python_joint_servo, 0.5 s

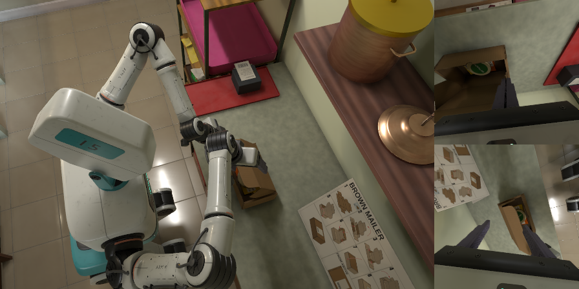R joints 138 19 -110 102 -69 75 15, 468 -44 249, 41 1 -91, -80 48 -35, 94. L joints 137 23 -128 127 -103 58 105, 476 102 134, 60 1 -80, -1 100 1, 1. Torso joints 204. Base. Camera 229 -395 1215, 15 43 -89, 96 -29 2
right.servo_j([2.417, 0.334, -1.915, 1.776, -1.202, 1.305, 0.257])
right.gripper.move(0.094)
left.servo_j([2.395, 0.394, -2.230, 2.211, -1.803, 1.018, 1.837])
left.gripper.move(0.001)
torso.move(0.204)
base.move(0.000, 0.000, 0.000)

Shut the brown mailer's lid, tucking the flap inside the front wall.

right.servo_j([2.378, 0.325, -1.940, 1.779, -1.243, 1.268, 0.270])
left.servo_j([2.392, 0.388, -2.229, 2.208, -1.804, 1.018, 1.841])
left.gripper.move(0.016)
